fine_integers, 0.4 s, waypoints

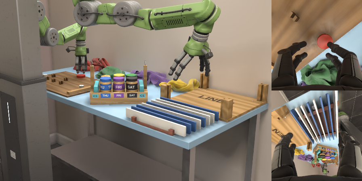R 290 -607 221, 11 33 -94, -95 31 0, 126, tips 18 -74 147, 18 74 147, -18 74 147, -18 -74 147. L 466 327 62, -1 -1 -100, 72 69 -1, 56, tips 18 36 146, 18 -36 147, -18 -36 147, -18 36 146. Base. Camera -818 -1402 532, 69 67 -27, 70 -71 0
29027,-60691,22132,-16656,22978,3017,12610,1842,-7386,14667,1842,7367,14672,-1842,7367,14672,-1842,-7367,14672,46603,32723,6198,-12301,-28865,135,5585,1836,3602,14629,1842,-3583,14672,-1842,-3595,14658,-1842,3594,14623,0,0,0

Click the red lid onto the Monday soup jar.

29024,-60714,22121,-16655,22979,3030,12610,1842,-7381,14669,1842,7362,14675,-1842,7362,14675,-1842,-7362,14675,47639,35573,5463,-12438,-28832,-49,5623,1836,3664,14631,1842,-3592,14666,-1842,-3585,14648,-1842,3541,14630,-4,6,1
